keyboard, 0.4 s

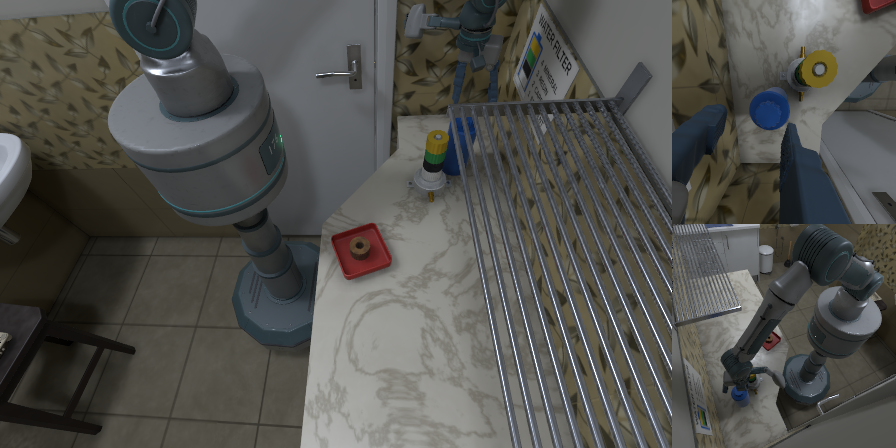R 259 554 739, 0 100 1, -94 0 35, 67. Camera 798, -8 83 56, 100 10 0

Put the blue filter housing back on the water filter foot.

> f14 s1 x5
